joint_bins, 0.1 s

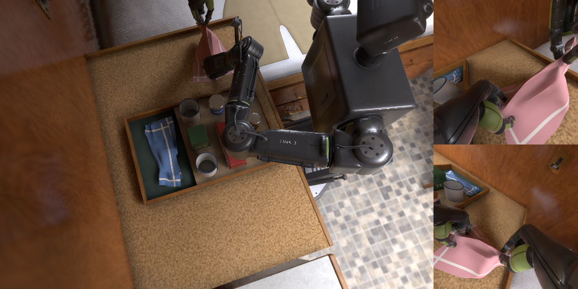R joints 81 91 -75 118 95 -58 15, 408 -347 114, -6 17 -98, 96 28 -1, 0, tips 15 38 124, 17 52 125, 7 45 63, -10 43 56, -22 41 51. L joints 79 -11 -93 95 39 -89 121, 385 -217 24, 1 -33 -94, -99 -12 3, 18, tips 15 -24 124, 15 -70 125, 6 -43 75, -10 -40 67, -22 -39 59. Torso joints 374. Base. Camera 428 395 969, -3 -32 -95, -100 9 0

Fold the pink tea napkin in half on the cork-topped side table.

128 128 128 128 128 128 128 0 128 128 128 128 128 128 128 128 128 128 128 128 128 128 128 126 128 130 128 126 127 126 48 128 128 128 128 128 128 128 128 128 128 128 128 128 128 128 128 128 128 128
